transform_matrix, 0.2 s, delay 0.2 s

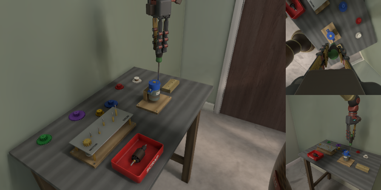R 617 -359 262, 0 0 -100, 70 -72 0, 32. Camera 440 419 550, 26 -80 -55, -96 -29 -3
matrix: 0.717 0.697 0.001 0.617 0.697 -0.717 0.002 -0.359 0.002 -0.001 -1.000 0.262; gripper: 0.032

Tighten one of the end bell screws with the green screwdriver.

matrix: 0.958 0.287 0.006 0.619 0.287 -0.958 0.006 -0.359 0.008 -0.004 -1.000 0.260; gripper: 0.000
